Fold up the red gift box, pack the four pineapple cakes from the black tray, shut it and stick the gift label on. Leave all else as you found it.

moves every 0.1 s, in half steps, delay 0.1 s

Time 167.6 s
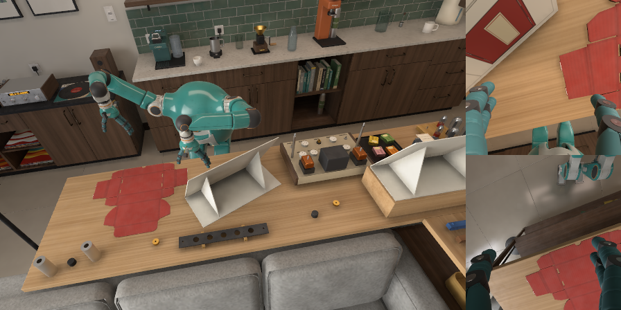C543 R339700517500600501599500484126t500425646i512574647m488574647e310660583 L438720473499600500401499516126t500575645i512426647m488426647e509675494

hold
B500499500
B499497501
B499493502
B498489503
B497486503
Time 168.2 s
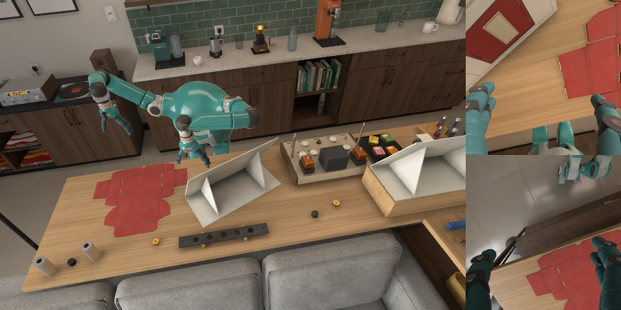C543 R338700518500600501599500484126t500425646i512574647m488574647e309660583 L438720474499600500401499516126t500575645i512426647m488426647e508675495

B497483504
B497480505
B496476506
B495474507
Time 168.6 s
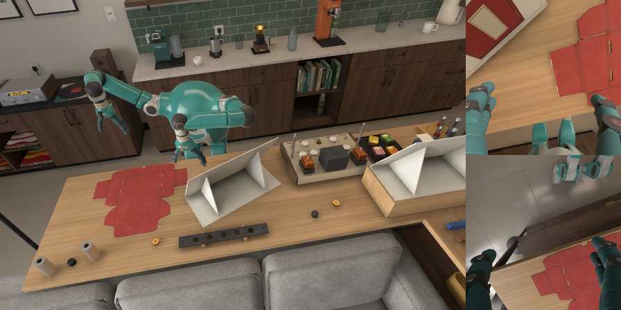C543 R331700519500600501599500486126t500425646i512574647m488574647e300660585 L431720476499600500401499514126t500575645i512426647m488426647e500675499

B495471507
B494469508
B494467508
B494465508
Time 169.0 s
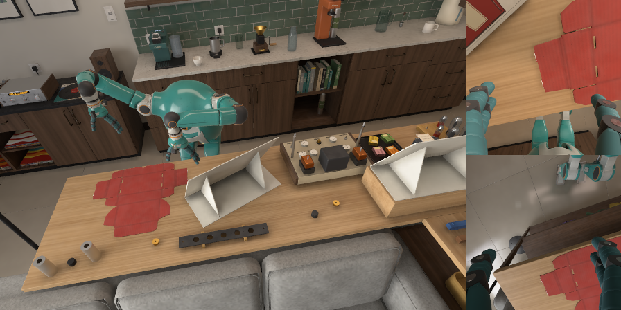C543 R321700521500600501599500488126t500425646i512574647m488574647e288660586 L422720481499600500401499512126t500575645i512426647m488426647e490675505

B494463509
B493463510
B493462510
B493461510
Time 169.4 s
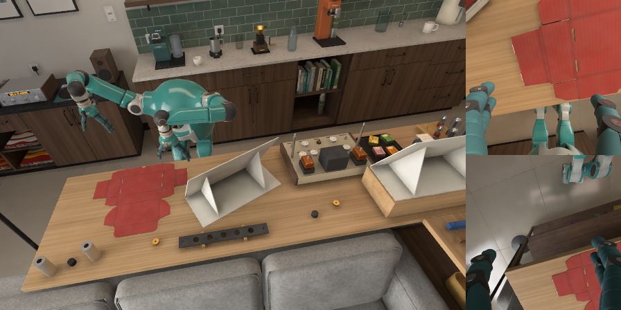C543 R308700523500600501600500491126t500425646i512574647m488574647e273660587 L410720486499600500400499509126t500575645i512426647m488426647e477675512

B493460510
B493460509
B493461509
B493462510
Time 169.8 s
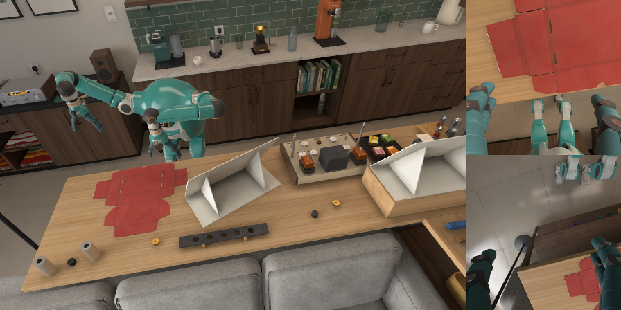C543 R295700525500600501600500493126t500425646i512574647m488574647e260660588 L398720490499600500400499507126t500575645i512426647m488426647e467675518

B493463510
B494464509
B494466508
B494467508
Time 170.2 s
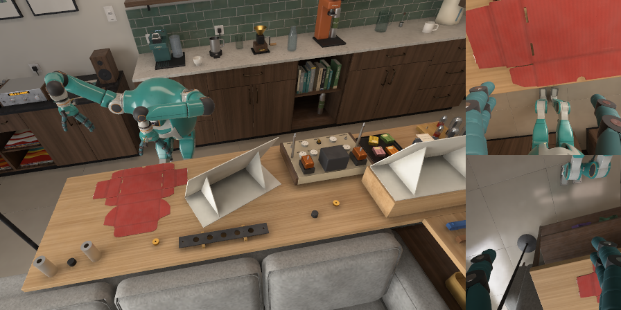C543 R282700527500600501600500496126t500425646i512574647m488574647e245660588 L386720495499600499400499504126t500575645i512426647m488426647e454675524

B495470508
B495472507
B495475506
B496477506
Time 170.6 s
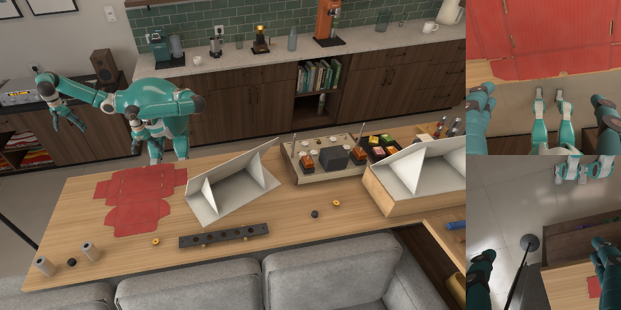C543 R271700527500600501600500499126t500425646i512574647m488574647e233660588 L375720498499600499400499501126t500575645i512426647m488426647e442675529

B497480505
B497484504
B497487503
B498490503
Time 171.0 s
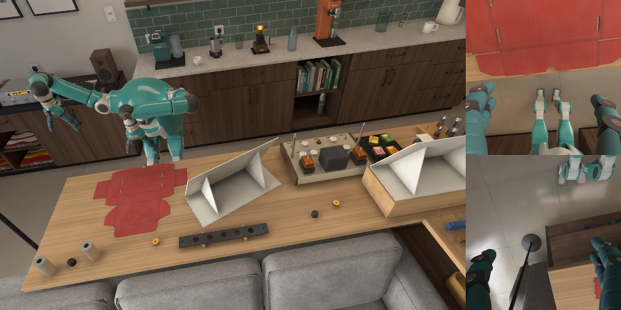C543 R263700528500600501600500500126t500425646i512574647m488574647e225660588 L368720500500600499400500500126t500575645i512426647m488426647e435675532

B499493502
hold
hold
hold
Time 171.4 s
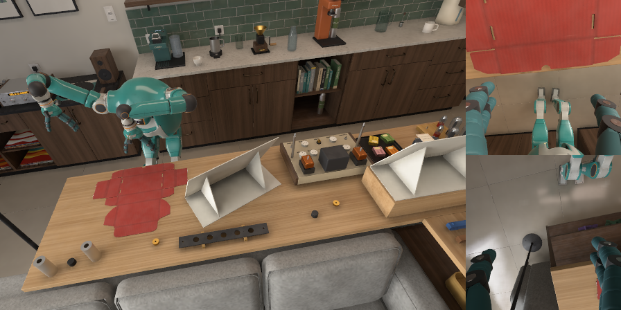C543 R261700528500600501600500501126t500425646i512574647m488574647e222660588 L366720501500600499400500499126t500575645i512426647m488426647e432675533

hold
hold
hold
R499500498
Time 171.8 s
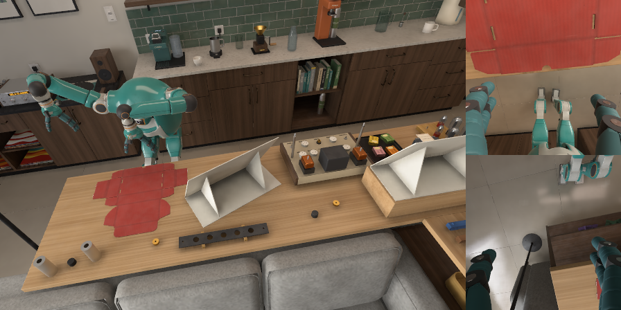C543 R261700528500600501600500501126t500425646i512574647m488574647e222660588 L366720501499600499400499499126t500575645i512426647m488426647e433675533

R496500495497500499500
R488498491496502495500
R481498488493502492500e484516508
R477498483492504488500e480522509
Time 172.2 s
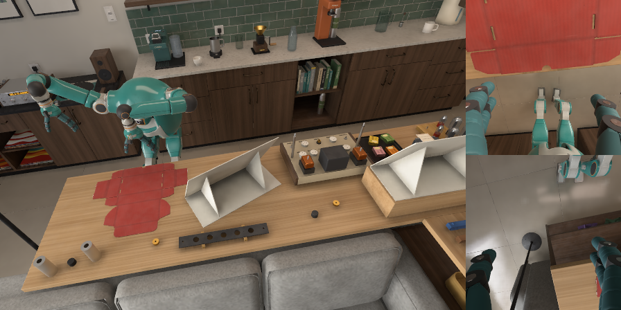C543 R260700527502600499600498500126t500425646i512574647m488574647e221661588 L366720501499600499400499499126t500575645i512426647m488426647e433675533

R472500476488504485500e477528508
R466502470486504484500e472536506
R462504465485504482500e470542504
R461510461484504480500e470550498
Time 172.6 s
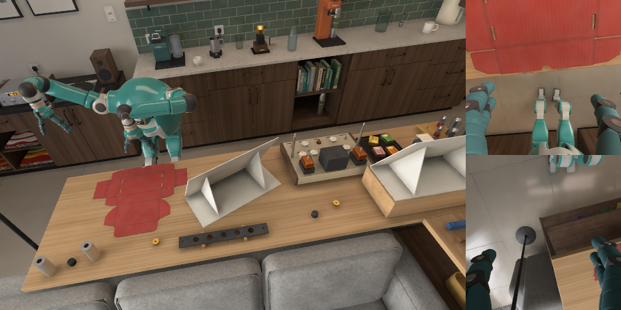C543 R254700522512599491599487498126t500425646i512574647m488574647e216667590 L366720501499600499400499499126t500575645i512426647m488426647e433675533

R461514455482502479500e470556494
R462520448482500479500e471562485
R469526441484500478500
R476532432484498478500e480568467
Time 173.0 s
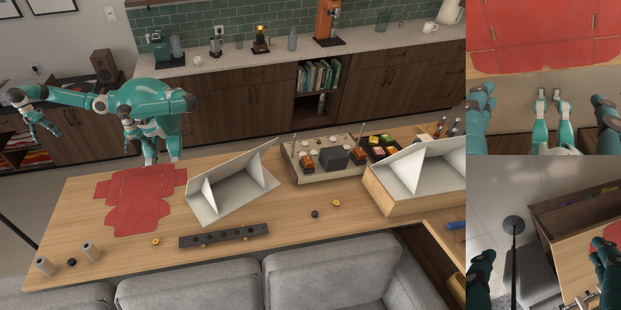C543 R246704510530593477595469500126t500425646i512574647m488574647e208682587 L366719501499600499400499499126t500575645i512426647m488426647e433675533

R488536426483496481500e487570456
R505540418483492483500e495570444
R520544412484490484500e505560441
R537542406483488487500e515550429
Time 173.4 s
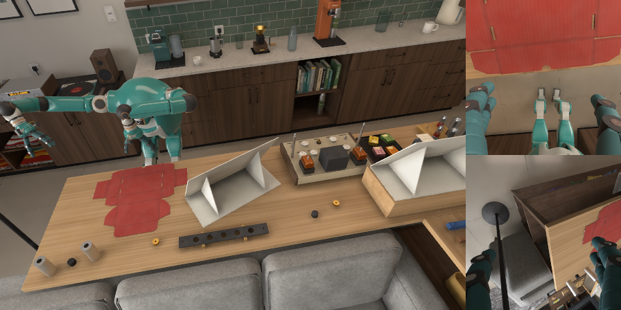C543 R245710496543585470590457507126t500425646i512574647m488574647e206693579 L366720501499600499400499499126t500575645i512426647m488426647e433675533

R556540406484486491500e526546423
R573534406483482495500e534536416
R589528409483480500500e544522414
R603522413482480504500e552514418
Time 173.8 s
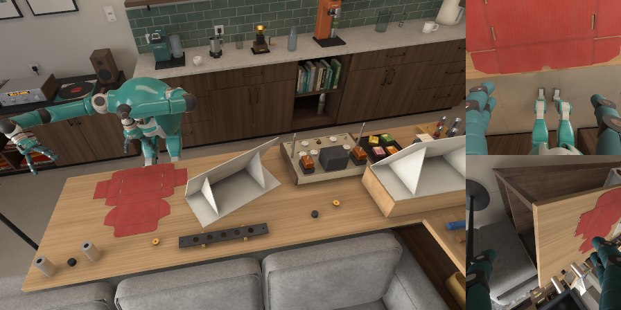C543 R260719473554577466584452525126t500425646i512574647m488574647e215705557 L366720501500600500400500499126t500575645i512426647m488426647e433676533

R613512418482478509500e562500417
R614506428481478513500e566492423
R614500434482480515500e572484428
R609492442481484517500e570472439
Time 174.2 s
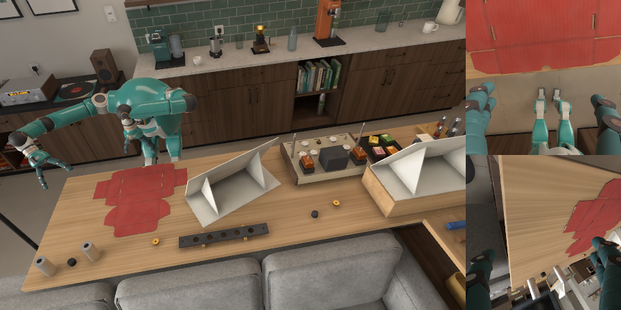C543 R285721456554577465581463545126t500425646i512574647m488574647e230703540 L366720501500600499400500499126t500575645i512426647m488426647e433675533

R603488451480486520500e569466448
R599482456480486522500e569460456
R590474462480486522500e568458463
R580476469480488522500e565460473
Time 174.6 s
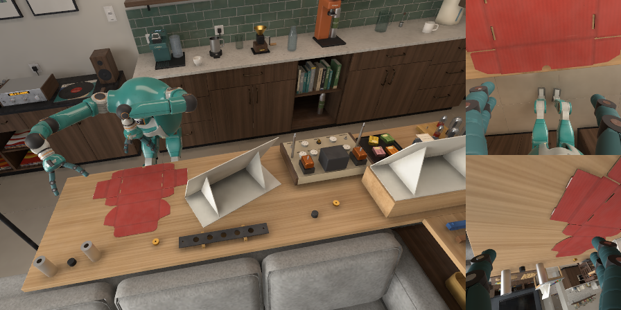C543 R307718446546579460579483558126t500425646i512574647m488574647e245695530 L366720501500600500400500499126t500575645i512426647m488426647e433675533

R570472475480490520500e555462481
R559474481481490519500e552464484
R552470484483492517500e543464491
R540480488486494514500e534474494
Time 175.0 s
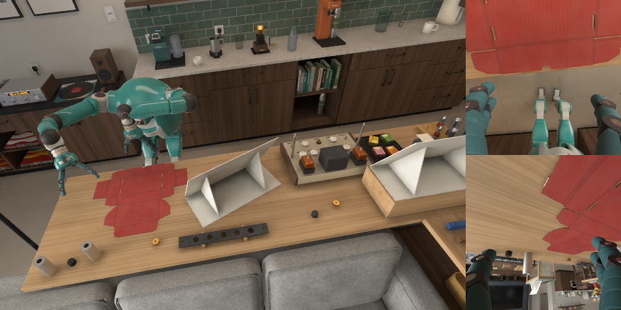C543 R321713441538579453575503566126t500425646i512574647m488574647e257687527 L366720501499600499400499499126t500575645i512426647m488426647e433675533

R533480491489494510500e528478496
R519488493492498507500
R511490496495500504500
hold
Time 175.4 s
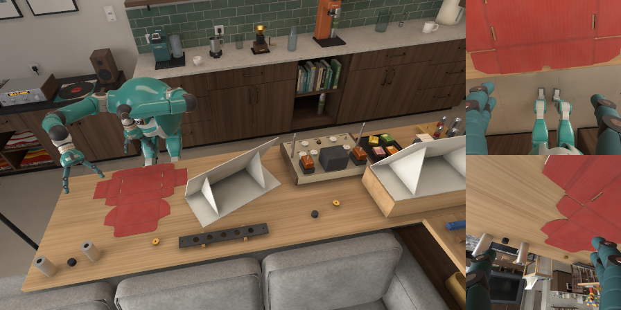C543 R327709439534578447573513567126t500425646i512574647m488574647e261684526 L366720501499600499400499499126t500575645i512426647m488426647e433675533

hold
hold
R500540500t500508500i500492500m500492500 L519502483510472505500t500492500i500508500m500509500
R500578500t500512500i500488500m500488500 L536506464522442509500t500488500i500512500m500512500
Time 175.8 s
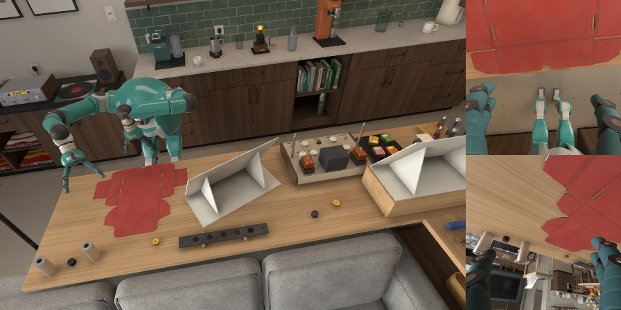C543 R327709439534578447573514567126t500425646i512573647m488573647e261685526 L366720501499600500400499498126t500575646i512426647m488426647e433676533

R499598498t500511500i500489500m500489500 L546508456527432510500t500489500i500511500m500511500
R499586498t500509499i500490499m500490499e481536500 L545506459525432510500t500491499i500511499m500511499
R498552501t500507500i500489500m500489500e491518499 L545506461525432510500t500493500i500511500m500511500
R498516501t500506500i500489500m500489500 L544508461527432510500t500494500i500511500m500511500
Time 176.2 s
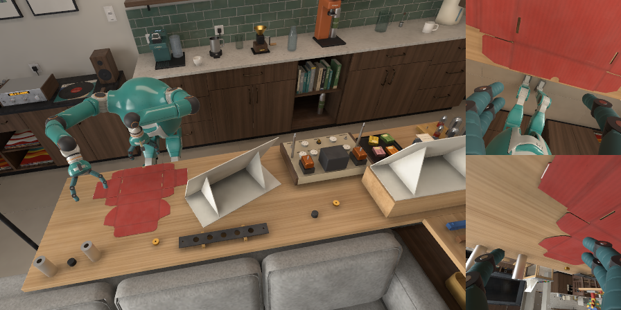C543 R327728439534578447573514567102t500439646i512558647m488558647e257693525 L376721492486598516414497448102t500561646i512442647m488442647e437680533

Rt500506500i500488500m500488500 L545508459527432510500t500494500i500512500m500512500
Rt500507500i500489500m500489500 L545508459524434508500t500493500i500511500m500511500
Rt500507500i500489500m500489500 L545508461524432508500t500492500i500505500m500505500
Rt500508500i500488500m500488500 L544508461525432510500t500492500i500504500m500504500
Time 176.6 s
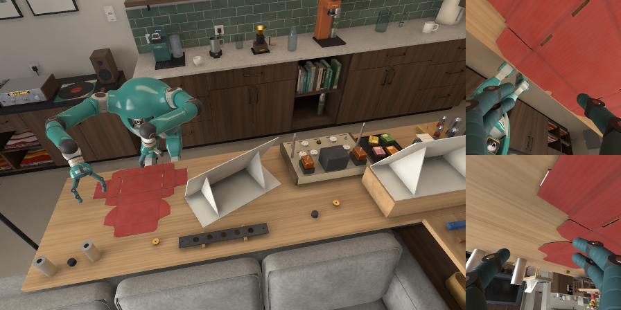C543 R327729439534578447573513567080t500447646i512545647m488545647e257693525 L385722483469592524450506414081t500553646i512455647m488455647e440684533

Rt500508500i500488500m500488500 L545508461525432510500t500491500e514510504
Rt500509500i500488500m500488500 L545508461525432510500t500498500i500506500m500506500
Rt500509500i500488500m500488500 L544506463525432510500i500501500m500501500
Rt500510500i500488500m500488500 L544508463525432510500i500501500m500501500
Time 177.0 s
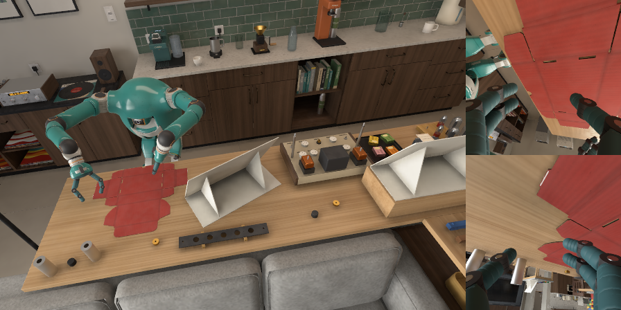C543 R327729439534578447573513567060t500455646i512533647m488533647e257693525 L393723476452585521491519402070t500545646i512458647m488458647e442686534

Rt500512500i500487500m500487500 L546508462527432510500t500491499i500506499m500506499
Rt500512500i500494500m500494500 L544508463527432510500t500497500i500499500m500499500
Rt500513500i500494500m500494500 L542506462525432510500t500495500i500502500m500502500
Rt500513500 L541506466522436509500t500501500i500496500m500496500
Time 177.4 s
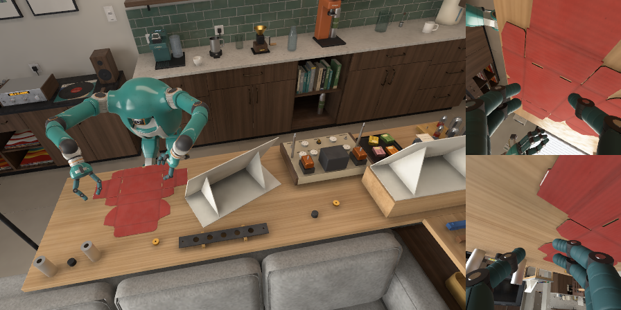C543 R327729439534578447573513567032t500470646i512519647m488519647e257693525 L404725467436577507541542419064t500542645i512461646m488461646e447690537

Rt500503499i500496499m500496499 L526504478515460505500t500501500m500497500
Rt500509496i500491497m500491497 L508502493505486502500
R500500500t500503499i500498499m500498499 L497502499500498500500
Rt500510498i500495499m500495499
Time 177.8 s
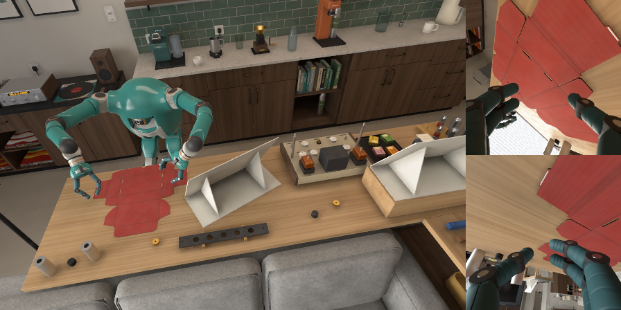C543 R327729439534578447573513567015t500481644i512513645m488513645e257693525 L408726463433574498557550436067t500543646i512458646m488458646e450691538

Rt500513496i500492497m500492497
Rt500499501i500504501m500504501
Rt500495503i500506502m500506502
R502514499 L506512498
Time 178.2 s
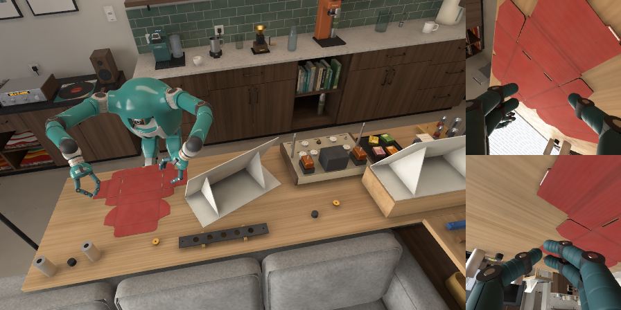C543 R327729439534578447573513567006t500488643i512511645m488511645e257693525 L408726463433574497558550435068t500543646i512458646m488458646e450691538

R504540499 L517536494
R506554498 L520550491500502500500
R506546498 L513544493
R502532499 L506532498
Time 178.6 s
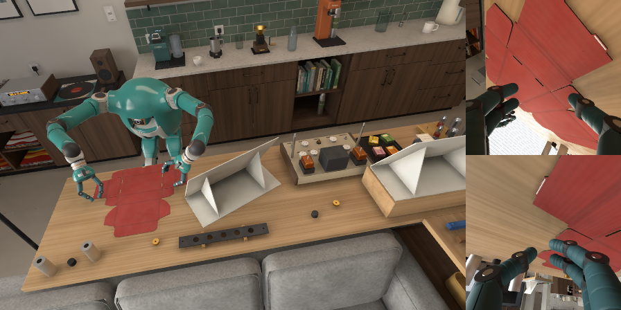C543 R328737439534578448573513567015t500483646i512516647m488516647e257697524 L411733461433574498557550435068t500543646i512458646m488458646e449695537

R501526502 L503526501
R501518502 L501520502
L499520503
Lt500504500
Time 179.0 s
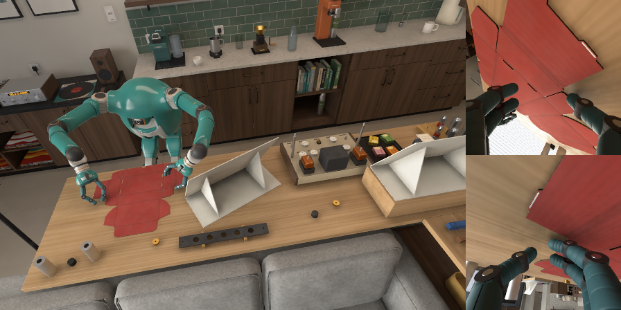C543 R329741439535577447573513567015t500483646i512514646m488516647e256699524 L411736461433574496557549434065t500540645i512458646m488458646e450696537

Lt500505501
Ri500503501 Lt500506501
R499506503 L493510509t500507501
R505504513i500504502 L485502518
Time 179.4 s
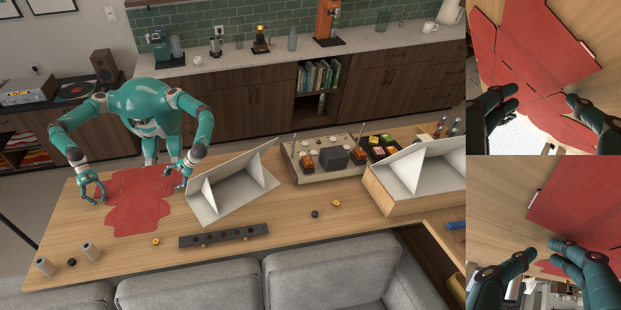C543 R329741439535577447573513567015t500483646i512514646m488516647e256699524 L411736461433574496557548434065t500540645i512458646m488458646e450696538

R506502528e486484507 L482498532509506501500t500506501
R500500542501498502500i500505502e471482514 L487500547511514502500
R495502551i500506502 L492502554510516503500
R492504549 L494504555
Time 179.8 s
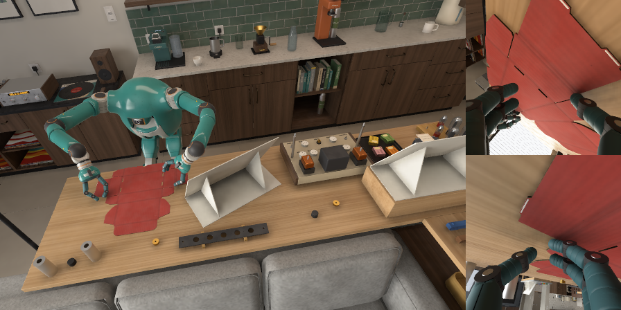C543 R329740447534578447572514568015t500483646i512515647m488516647e251696527 L408735470433574504552551432071t500546646i512458646m488458646e454694542

R500490540 L499496539505502502500t500500501
R507468527 L508484510
R526460537 L506476468499498504500t500498500e474490480
R546476571i500498499 L492480431493494509500t500497499e450502456
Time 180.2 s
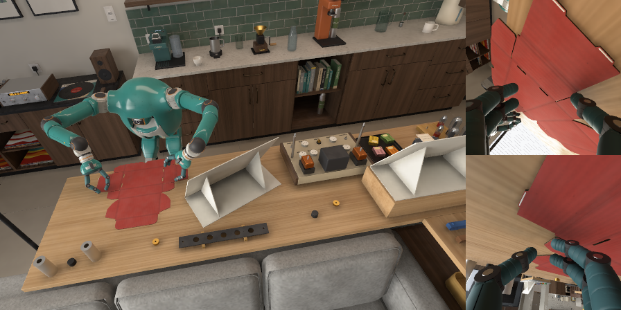C543 R331735456534578447572514568017t500483646i512519648m488516647e248693529 L409732471431573505551553432071t500546646i512458646m488458646e455692543

R560490598 L481494424491494512500
R565494606 L479512442496498512500
R566498608502498499500e520480495 L482518466500502511500
R565496606i500499500 L490510484
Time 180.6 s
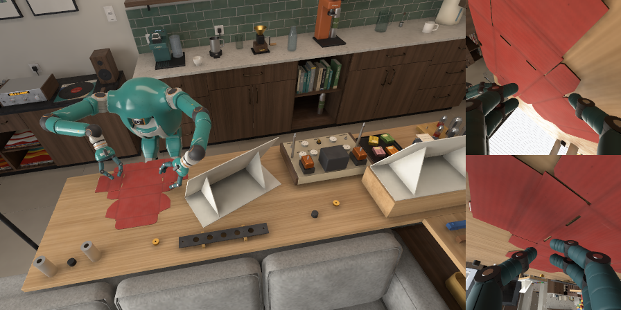C543 R342734475534578447572514568016t500483646i512517647m488516647e249690529 L406732459426567501548554431068t500543645i512458646m488458646e446696534

R566494608
R565494606
R550508582
R525534540
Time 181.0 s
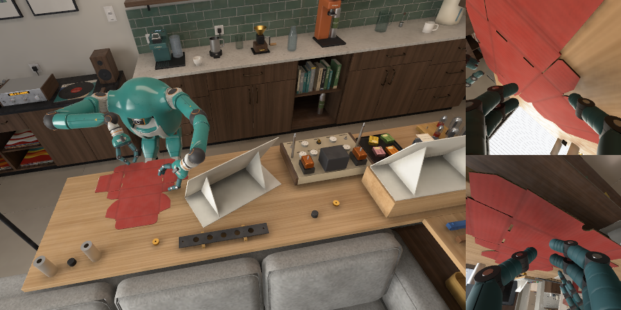C543 R356733499535578447572514568016t500483646i512516647m488516647e260686526 L405733458425566501547555431068t500543645i512458646m488458646e442698532

R505544509
R499532498
R499520498e502504499
R500516500
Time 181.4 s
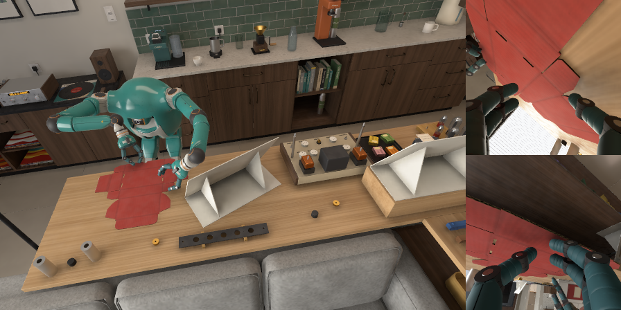C543 R356740501535578448572513568016t500483646i512516646m488516647e261689525 L405733458425566501547555431068t500543645i512458646m488458646e442698532

R497516499
hold
Ri500502501
hold
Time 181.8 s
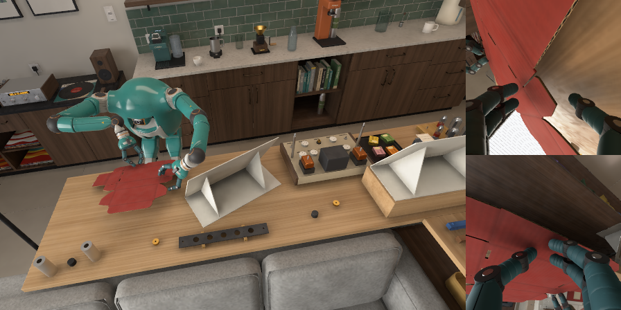C543 R356742501535578448572513568015t500483646i512515646m488516647e261690524 L405733458425566501547555431068t500543645i512458646m488458646e442698532

hold
hold
Ri500502501
L496502501501500502500
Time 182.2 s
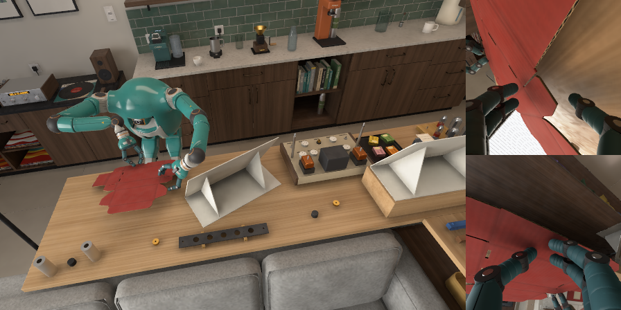C543 R356742501535578448572513568015t500483646i512515646m488516647e261690524 L405733458425566501547555431068t500543645i512458646m488458646e442698532

L484502502501504510500
L469504502502508516500
Ri500503501 L457504505501506515500
R501498497 L458500508501502508500
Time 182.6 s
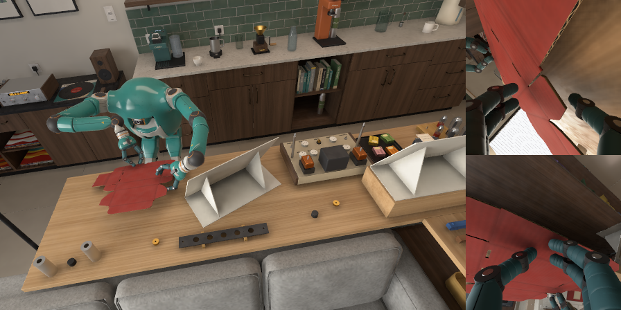C543 R356742501535578448572513568016t500483646i512516646m488516647e261690524 L399733459420559505539559430068t500543645i512458646m488458646e441701531

R505478496500502500500 L477498506
R514462485497506499500 L494500502
R525470457494508494500
R532488435490510491500i500499500
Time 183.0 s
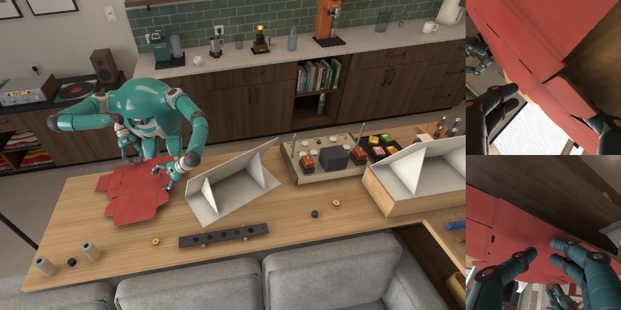C543 R358737498534577446574514566017t500483646i512518647m488516647e262688524 L396733460419558505539560430068t500544645i512458646m488458646e442700532

R533498427490512489500 Lt500499500
R529504432490510491500
R519518457494506494500
R508530480
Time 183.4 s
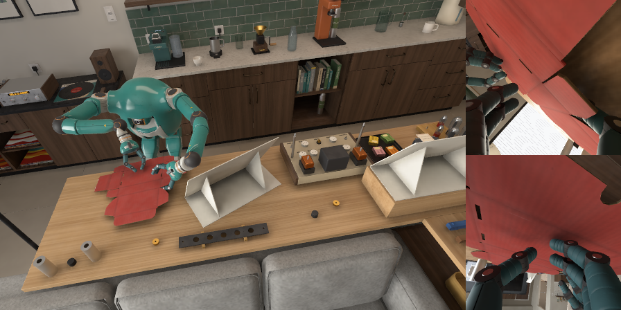C543 R366737483535571439580512559016t500483646i512516647m488516647e270692522 L396733460419558505539560430068t500543645i512458646m488458646e443701532

R501534491
R500536494e501514497 L499494503498502501500
R496532495 L500478506492504501500
Ri500504503 L501466515485510499500t500497500
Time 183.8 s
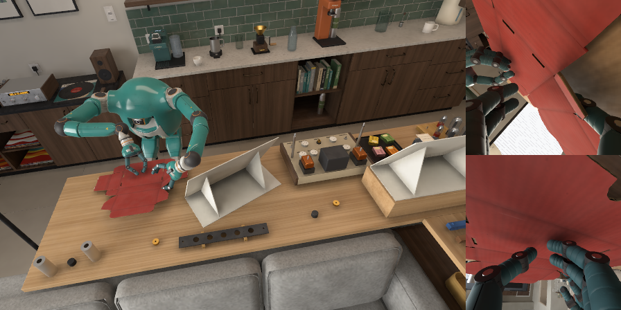C543 R367739483537569438579511560014t500483646i512512643m488516647e270694522 L396731461419558505537558428071t500546645i512458646m488458646e444700532

R492530494501502504500i500506504 L500466525476518493500t500495500
Ri500507505 L501474534471524491500
Ri500508506 L501482540464532489500t500491500
Ri500509507 L503490544460538484500t500489500
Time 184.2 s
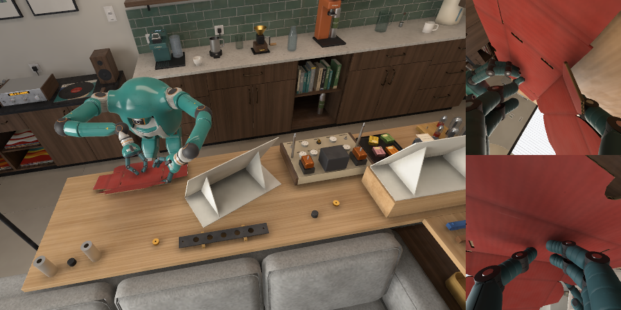C543 R367739483538569438580511560014t500483646i512512643m488516647e270694522 L396726468423564505527540412075t500550645i512458646m488458646e450695538

Ri500510507 L502498542461542480500t500488500
Ri500511507 L503502537462544477500t500487499
Ri500512506 L505504532468546475500t500486499
Ri500512506 L506508530471548472500
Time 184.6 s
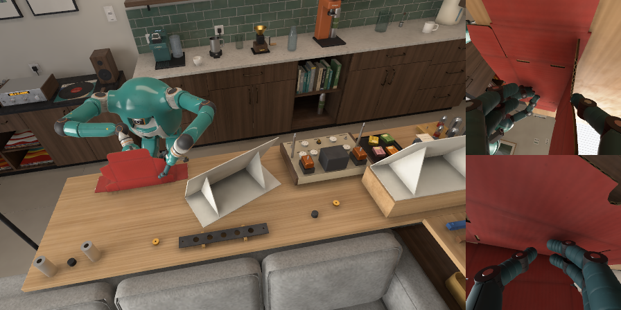C543 R367740483537569438580511559014t500483646i512513646m488516647e270694522 L397727476437577508502512401069t500544645i512458646m488458646e454691542

Ri500513505 L507512525474548469500t500490499
L506514523479548469500t500490499
Ri500514505 L506518523483548470500e488480496
R496528495i500514505 L505516515490534478500
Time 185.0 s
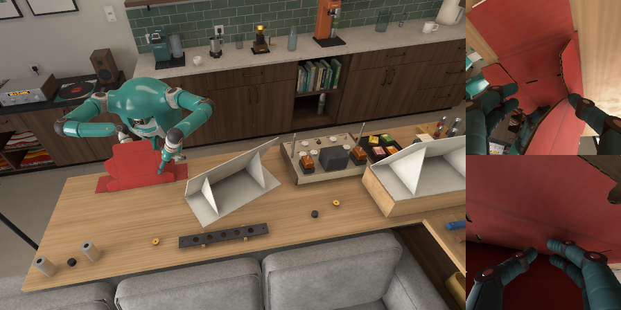C543 R366740482537569438580511559014t500483646i512513646m488516647e270694522 L399729480456589511472498404066t500542645i512458646m488458646e453689542

Ri500515505 L501500496506492504500
L496490476521452529500t500495500
Ri500515505 L496488465531436540500t500497500
Ri500516505 L494492460537434540500t500499500
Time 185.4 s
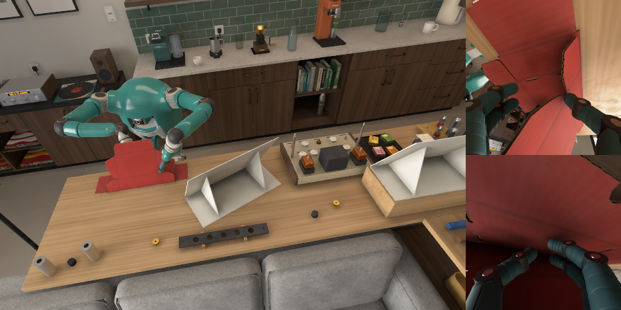C543 R366740482537569437580511559015t500483646i512514646m488516647e270694522 L398727478444582510491505401061t500536645i512458646m488458646e454690542

L492496454544436535500t500502500
Ri500517505 L495500451551438531500t500503501
L507508453552438528500t500504501
Ri500517505 L518516462549436525500t500504501
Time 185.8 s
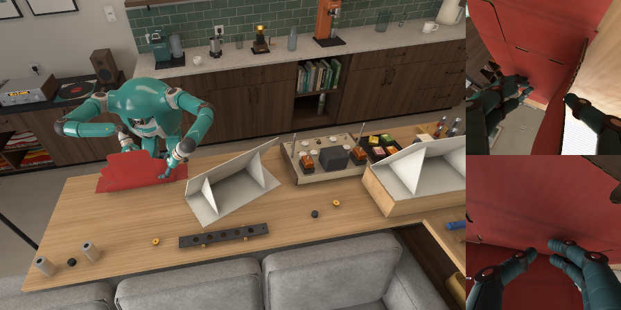C543 R366740482537569437580511559015t500483646i512515646m488516647e269694522 L397726468423563504530542414064t500539646i512458646m488458646e452695539

Ri500517505 L530522472546434522500t500503500
L534520484539438520500t500503500e543502542
Ri500518505 L521512493521464512500
L507504495
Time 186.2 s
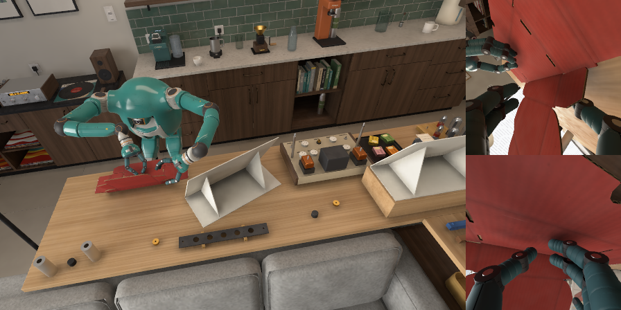C543 R366740482537569437580511559015t500483646i512515646m488516647e269694522 L402729464416553487551567446068t500543646i512458646m488458646e459697546

hold
Ri500519505
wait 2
L502504495
hold
